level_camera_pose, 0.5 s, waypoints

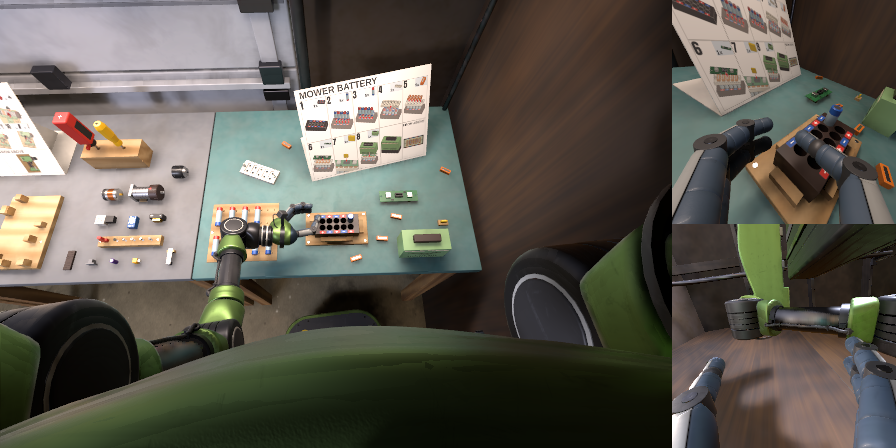R 229 519 -60, 3 -99 -13, 9 13 -99, 126, tips 0 -75 146, 12 74 147, -12 74 147. L -73 855 375, 71 32 63, 69 -9 -72, 24, tips 0 21 145, 12 -20 146, -12 -20 147. Base. Head -7 68. Camera 1794, 0 93 37, 100 0 0
R557630235503401487509513401126t500500500i500500500m500500500 L482714344571532563569491428024t500500500i500500500m500500500 B500500500 E500500

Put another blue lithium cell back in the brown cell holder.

L443718342538580547590481460024i500501500
